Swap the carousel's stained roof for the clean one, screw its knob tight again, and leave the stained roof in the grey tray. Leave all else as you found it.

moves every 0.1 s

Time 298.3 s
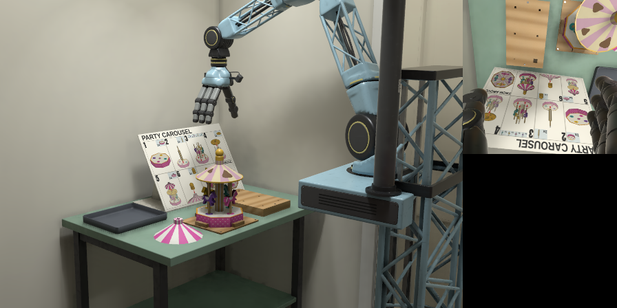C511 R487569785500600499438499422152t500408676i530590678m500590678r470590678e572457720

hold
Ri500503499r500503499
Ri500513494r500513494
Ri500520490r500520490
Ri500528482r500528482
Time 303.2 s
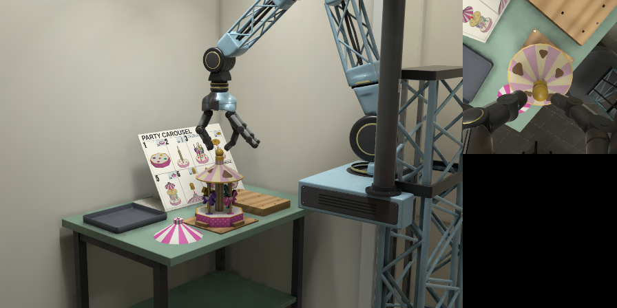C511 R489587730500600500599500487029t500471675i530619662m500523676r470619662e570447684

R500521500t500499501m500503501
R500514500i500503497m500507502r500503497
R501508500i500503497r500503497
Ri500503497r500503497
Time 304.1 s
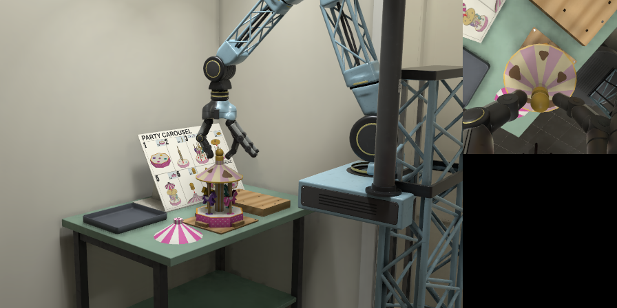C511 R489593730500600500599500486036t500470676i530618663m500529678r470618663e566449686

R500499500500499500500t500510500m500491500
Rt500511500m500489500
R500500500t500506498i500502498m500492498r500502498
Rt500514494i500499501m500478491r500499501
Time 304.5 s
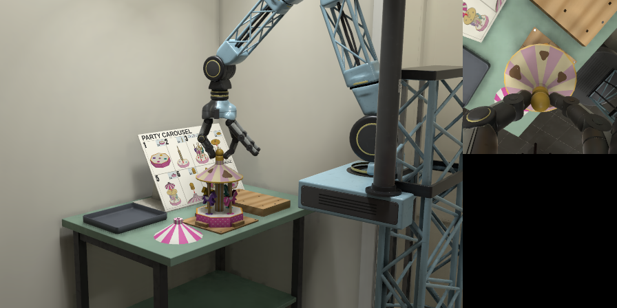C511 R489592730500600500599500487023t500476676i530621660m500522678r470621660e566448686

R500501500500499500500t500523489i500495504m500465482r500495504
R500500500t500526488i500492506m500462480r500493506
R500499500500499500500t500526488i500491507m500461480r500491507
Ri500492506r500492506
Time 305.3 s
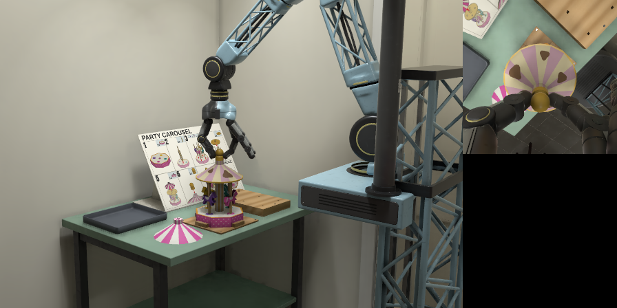C511 R489593730500600500600500494020t500478675i530607671m500521677r470608670e566449686

R500498500500490500500i500498501
R501498500500487500500i500496502
R501498500500485500500i500495502r500497501
R500498500500484500500
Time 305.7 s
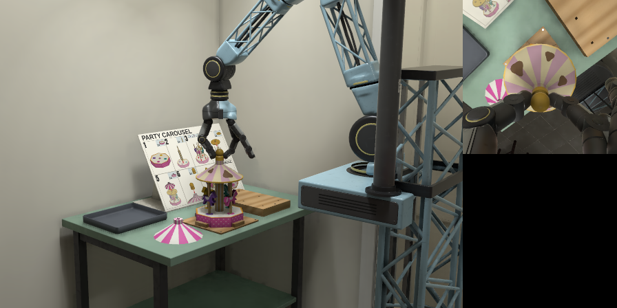C511 R489593730500600500599500512020t500478675i530601674m500521677r470603673e566449687

R500498500500483500500i500495502r500497502
R500498500500482500500i500495502r500495502
R500498500500480500500
R500498500500479501500r500498501
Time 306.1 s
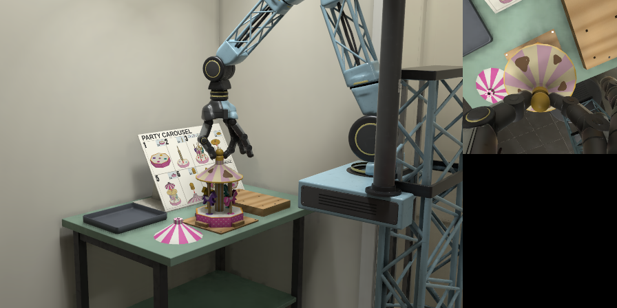C511 R489593730501600500594499535020t500478675i530596675m500521677r470598675e567449688

R500498500500479501500r500497501
R501498500500478500500
R500498500500481500500
R500498500500490500500
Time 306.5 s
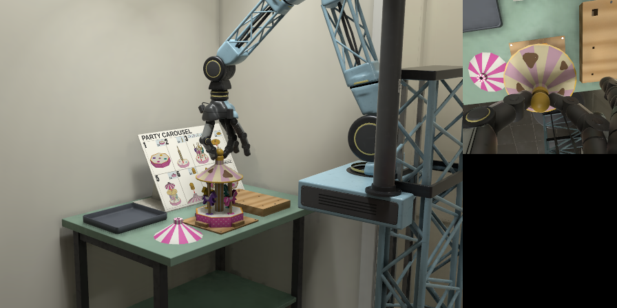C511 R489593730500600500578500562020t500478675i530595676m500521677r470595676e568448689

hold
hold
R500498500500487500500t500525489m500463481
R500498500500473500500t500523490m500466483
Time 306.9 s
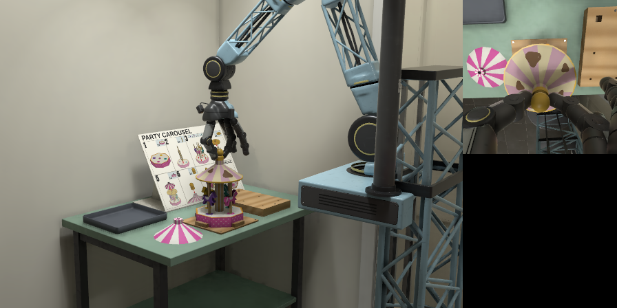C511 R489593730500600500568500574020t500478675i530595676m500521677r470595676e568449689

R500498500500463500500t500521491m500467484
R500498500500459500500t500520492m500469486
R501498500500458500500t500519492m500470486e506500508
R501498500500457500500m500471487
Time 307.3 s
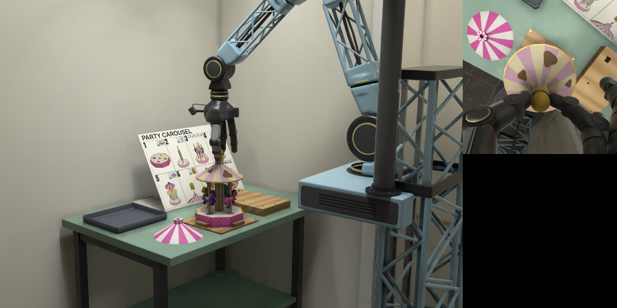C511 R489592730500600500514500599020t500478675i530595676m500521677r470595676e569449691

R500498501500457500500t500519493
R500498500500457500500
R500498500500458500500t500518493
R500498500500458500500
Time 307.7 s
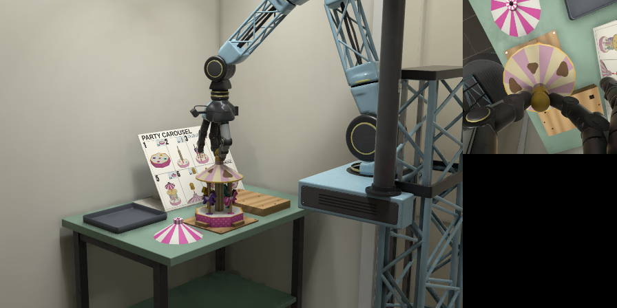C511 R489592730500600500452499588020t500478675i530595676m500521677r470595676e571449694

R500498500500457499500m500472488
R500498500500457499500
R500499500500457500500
R500499500500457500500
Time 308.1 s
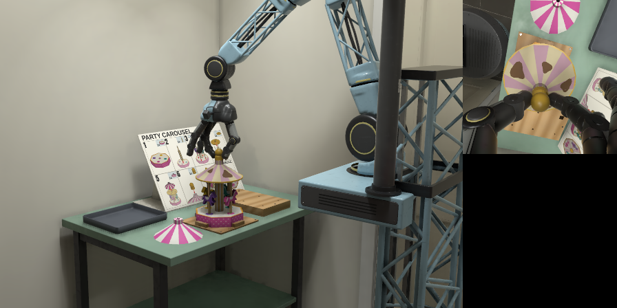C511 R489592730500600500409500541020t500478675i530595676m500521678r470595676e572449696

R501498500500456499500
R500499500500456499500
R500499500500456500500
R500498500500455500500e506501511
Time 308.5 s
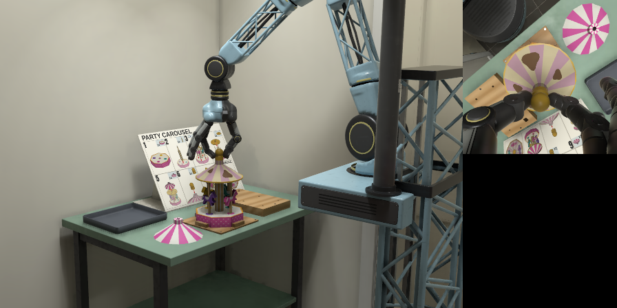C511 R489592730500600500401500484020t500478675i530595676m500521678r470595676e573449699

R500499500500455499500
R500499500500456499500
R500498500500456500500
R500498500500455500500
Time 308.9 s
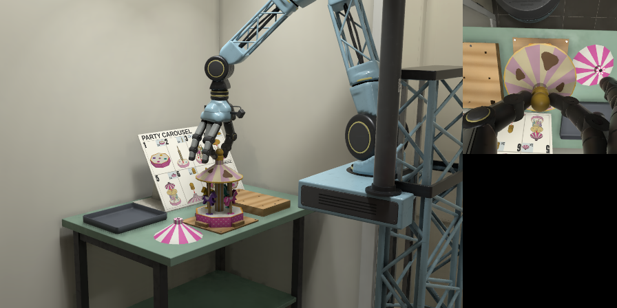C511 R489592730500600500432500426020t500478675i530595676m500521678r470595676e575450704

R500499500500455500500
R500498500500455500500
R500498500500455499500
R500499500500454499500
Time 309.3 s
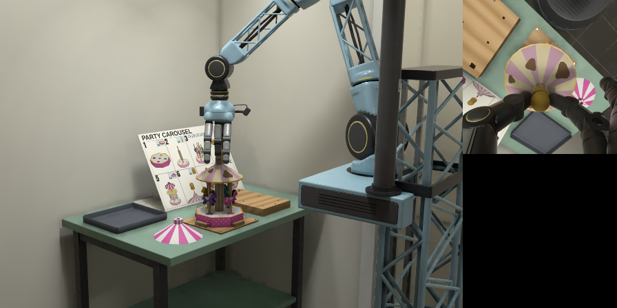C511 R489592730500600500493500400020t500478675i530595676m500521678r470595676e577451709

R500499500500454500500
R501498500500454500500
R500498500500457500500e509505516
R500499500500464500500
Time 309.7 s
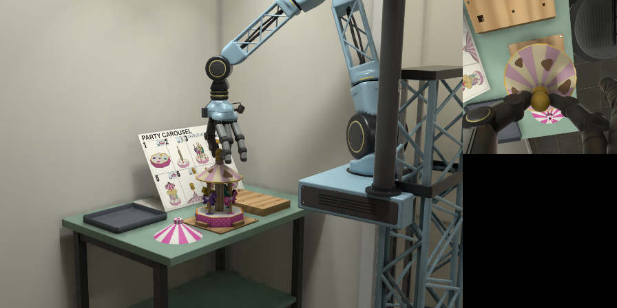C511 R489592730500600500563500422020t500478675i530595676m500521678r470595676e580453715

R501499500500475500500
R500498500501488500500
hold
hold
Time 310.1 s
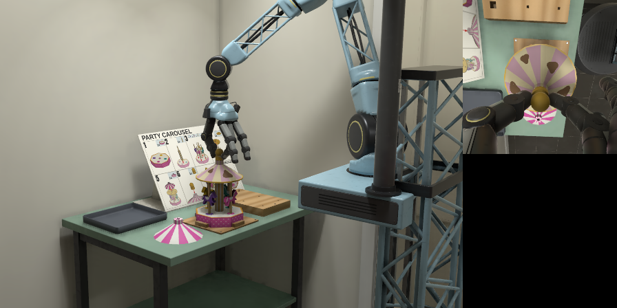C511 R489592730500600500575500434020t500478675i530595676m500521678r470595676e581454718

hold
R501499500500501500500t500510497m500484494
R501499500500502500500t500501500m500498500
R500498500500505500500t500499500m500501500
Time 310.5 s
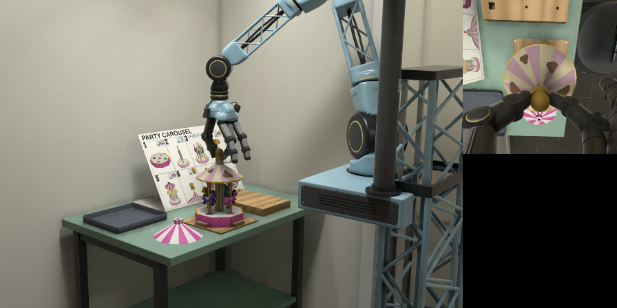C511 R489592730500600500574500433022t500477676i530595676m500522678r470595676e581454718

R500499500500510501500
R500499500500521501500t500500499m500500499
R501499500500532500500t500499499m500500499
R500500500500540500500t500496500m500504500
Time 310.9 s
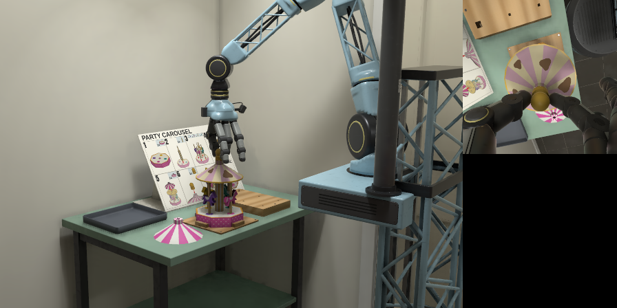C511 R489592730500600500544500410025t500475675i530595676m500524678r470595676e580452714

R500500500500544500500t500495500
R500499500500545500500t500496500m500504500
R500499499500545500500i500512494m500501500r500512494
R500500500500546501500i500520489r500520489
